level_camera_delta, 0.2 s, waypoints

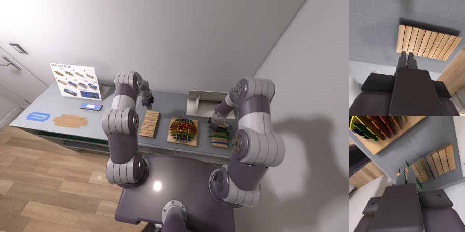R 258 737 366, -1 100 -1, 49 1 87, 9. L -196 730 557, -1 100 1, -15 1 -99, 8. Base. Camera 866, 0 84 55, 100 0 0

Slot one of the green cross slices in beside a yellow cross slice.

R536507491500473499501 L500500500500500500501 B500500500
